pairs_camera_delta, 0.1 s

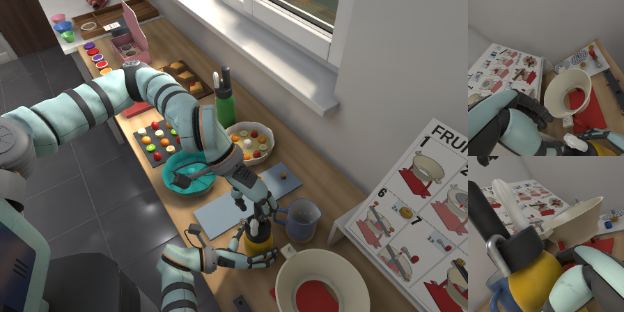R 60 205 738, 67 -42 62, 74 48 -48, 81, tips 12 -10 103, 18 89 104, 3 90 106. L 37 108 591, 8 65 76, -88 -31 35, 28, tips 12 -19 104, 18 -60 106, 3 -60 105. Base. Camera 1594, -7 -65 -76

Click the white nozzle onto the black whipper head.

R: position x=-15 y=+10 z=-14 thumb thumb_x=+0 thumb_y=+0 thumb_z=+0 index index_x=+0 index_y=+0 index_z=+0 middle middle_x=+0 middle_y=+0 middle_z=+0 | L: position x=-9 y=-18 z=-21 rotation rx=-0.1 ry=+2.1 rz=-1.8 grip=+17 thumb thumb_x=+0 thumb_y=+10 thumb_z=+1 index index_x=+0 index_y=-9 index_z=+0 middle middle_x=+0 middle_y=-9 middle_z=+0 | base forward=+0 left=+0 turn_left=+0.0
